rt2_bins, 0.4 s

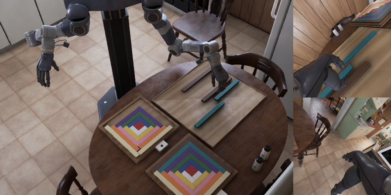R 332 -400 264, 0 0 -100, 88 -48 0, 96, tips 15 -12 123, 21 106 124, 4 106 125, -13 107 122, -28 104 102. L 460 487 72, 6 -3 -100, -96 -29 -5, 32, tips 15 -23 124, 24 -70 126, 6 -70 126, -10 -40 66, -21 -39 60. Base. Camera 1575 -97 1434, -64 10 -76, 21 98 -5

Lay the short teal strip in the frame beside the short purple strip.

0 128 128 128 128 128 128 0 128 128 128 128 128 128 128 128 128 128 128 128 128 128 128 119 179 123 133 137 169 170 128 128 128 128 128 128 128 128 128 128 128 128 128 128 128 128 128 128
